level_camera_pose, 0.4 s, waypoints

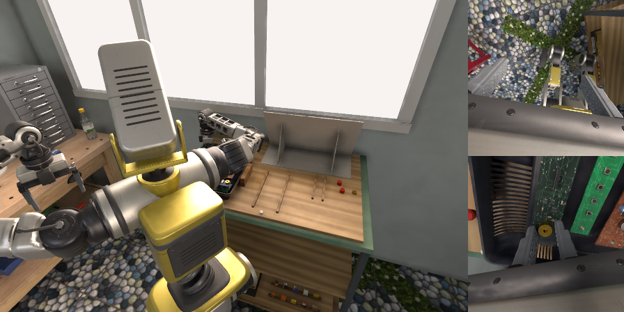R -161 714 1101, 0 100 0, 7 0 -100, 27. L -540 490 556, 0 100 0, 80 0 61, 110. Base. Camera 768, -3 56 83, 100 5 0
R460679525500600500507500400027 L365622389500600500580500561110 B500500500

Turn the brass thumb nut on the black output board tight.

R460679525500600500581500442027 L365622389499600501580500560110
